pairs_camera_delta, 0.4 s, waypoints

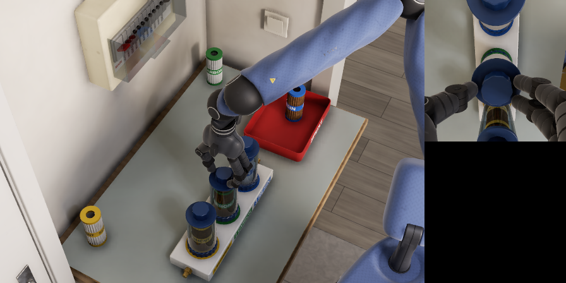R 28 81 1725, 1 63 78, 84 42 -35, 47, tips 0 -35 176, 15 34 178, -15 34 178. Camera 2472, -1 -63 -77

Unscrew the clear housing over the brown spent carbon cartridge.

position x=+2 y=-1 z=+1 rotation rx=+0.6 ry=+29.1 rz=+35.4 grip=+1 thumb thumb_x=+0 thumb_y=+0 thumb_z=+0 index index_x=+0 index_y=+0 index_z=+0 middle middle_x=+0 middle_y=+0 middle_z=+0
